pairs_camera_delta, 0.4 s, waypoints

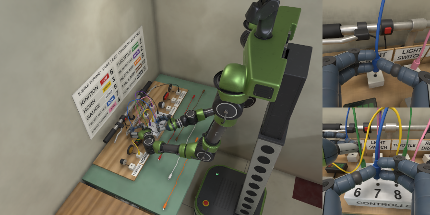R -35 98 1723, -89 -8 44, 35 -74 58, 3, tips 0 -9 127, 12 10 131, -12 11 131. L -185 134 1716, -74 -22 63, 63 -53 56, 2, tips 0 9 127, 12 -9 130, -12 -11 132. Base. Camera 1390, -7 -69 -72

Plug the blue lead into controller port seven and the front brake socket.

R: position x=-3 y=+5 z=+9 rotation rx=+0.2 ry=-0.3 rz=+0.3 grip=-3 thumb thumb_x=+0 thumb_y=+9 thumb_z=-5 index index_x=+0 index_y=-10 index_z=-6 middle middle_x=+0 middle_y=-10 middle_z=-6 | L: position x=-6 y=+5 z=+13 rotation rx=+0.0 ry=+0.0 rz=-0.1 grip=-2 thumb thumb_x=+0 thumb_y=-9 thumb_z=-5 index index_x=+0 index_y=+9 index_z=-5 middle middle_x=+0 middle_y=+10 middle_z=-7 | base forward=+0 left=+0 turn_left=+0.1
